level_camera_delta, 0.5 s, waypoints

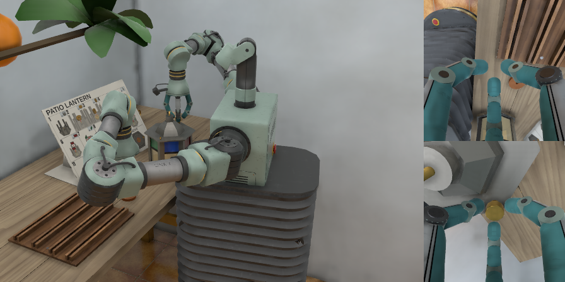R -119 659 1610, 0 100 0, -7 0 100, 30, tips 0 -23 146, 20 12 147, -20 11 146. L -250 695 1184, 0 100 0, -97 0 -22, 19, tips 0 18 146, 15 -9 146, -14 -9 147. Base. Camera 854, 1 43 90, 100 -1 0

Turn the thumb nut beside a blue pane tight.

R500504500500363500490t500505500i496498500m504498500 L500500501500500500501t500500500i500500500m500500500 B500500500
